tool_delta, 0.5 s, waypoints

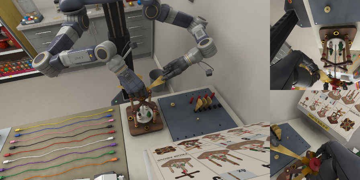R -11 463 386, 24 96 17, 57 1 -82, 35, tips 13 13 124, 14 81 125, 6 43 74, -10 41 66, -21 39 60. L 97 465 462, -86 6 -51, 24 -83 -50, 0, tips 16 -41 124, 21 -53 126, 8 -53 125, -10 -43 56, -22 -42 51. Base. Camera 708, -7 76 65, 100 9 0

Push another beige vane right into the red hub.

R506499501500501499485t506502501i501498500m500500500l500499500 L500501516500500500500t505469483i498518491m497515491r500500500l501500500 B500500500
